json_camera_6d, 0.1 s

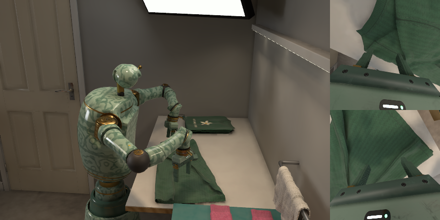R 86 319 1526, 1 94 33, -64 26 -72, 86. L 30 178 1975, -14 94 33, 25 35 -90, 65. Base. Camera 1708, -1 -94 -33
{"right": {"position": [0.086, 0.319, 1.526], "rotation": [0.768, 0.207, -0.606, -0.640, 0.256, -0.725], "gripper": 0.086}, "left": {"position": [0.030, 0.178, 1.975], "rotation": [0.958, 0.043, 0.282, 0.250, 0.351, -0.903], "gripper": 0.065}, "base": [0.000, 0.000, 0.000]}

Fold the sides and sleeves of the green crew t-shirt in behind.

{"right": {"position": [0.107, 0.319, 1.518], "rotation": [0.678, 0.236, -0.696, -0.735, 0.229, -0.638], "gripper": 0.083}, "left": {"position": [0.039, 0.176, 1.976], "rotation": [0.940, -0.002, 0.341, 0.321, 0.346, -0.882], "gripper": 0.060}, "base": [0.000, 0.000, 0.000]}
